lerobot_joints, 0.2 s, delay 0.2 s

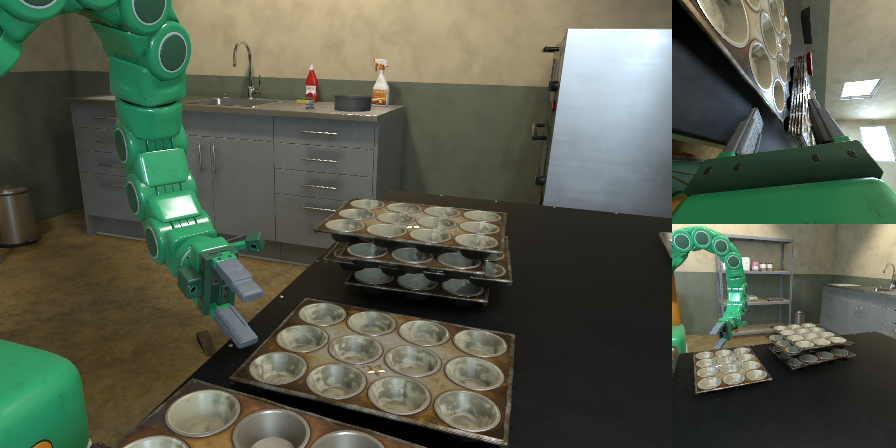R joints -96 15 9 31 114 -30 88, 293 322 55, 82 -52 -23, 19 -13 97, 65. Camera 602 -220 377, -31 90 -30, 94 34 2
{"j1.pos": -95.6, "j2.pos": 15.2, "j3.pos": 8.8, "j4.pos": 31.2, "j5.pos": 114.4, "j6.pos": -30.3, "j7.pos": 88.3, "grip.pos": 69}

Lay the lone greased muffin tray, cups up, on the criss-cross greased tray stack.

{"j1.pos": -92.7, "j2.pos": 16.3, "j3.pos": 7.8, "j4.pos": 31.3, "j5.pos": 112.8, "j6.pos": -30.3, "j7.pos": 89.8, "grip.pos": 69}
